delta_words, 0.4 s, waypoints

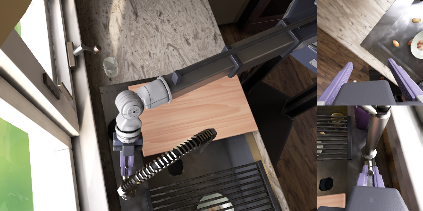R -33 779 72, -3 78 -62, -99 -9 -6, 10. L 566 830 -246, 0 100 0, -86 0 52, 80. Camera 887, 8 93 35, 100 -9 0

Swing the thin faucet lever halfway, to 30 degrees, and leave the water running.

R right 13 down 3 away 2 tipaway 3 ccw 9 tipleft 13 close 10 L right 0 tipaway 0
